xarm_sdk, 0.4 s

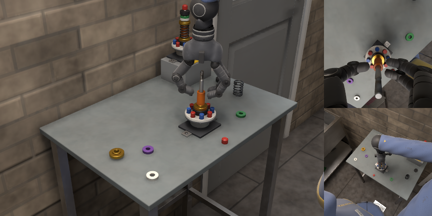R 571 46 112, 0 -1 -100, -84 -54 0, 37, tips 0 -32 159, 15 28 161, -15 28 160. Camera -57 929 686, 58 -65 -50, -75 -66 -1
arm.set_servo_cartesian([570.8, 45.5, 112.5, 179.9, -0.4, -57.4])
arm.set_gripper_position(209)
arm.move_thumb(0.0, -31.9, 159.2)
arm.move_index(15.2, 28.2, 160.7)
arm.move_middle(-15.2, 27.8, 160.0)

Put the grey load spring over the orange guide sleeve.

arm.set_servo_cartesian([570.7, 45.4, 114.7, 179.9, -0.4, -57.4])
arm.set_gripper_position(265)
arm.move_thumb(0.0, -35.6, 158.6)
arm.move_index(15.2, 34.1, 159.7)
arm.move_middle(-15.2, 34.1, 159.9)
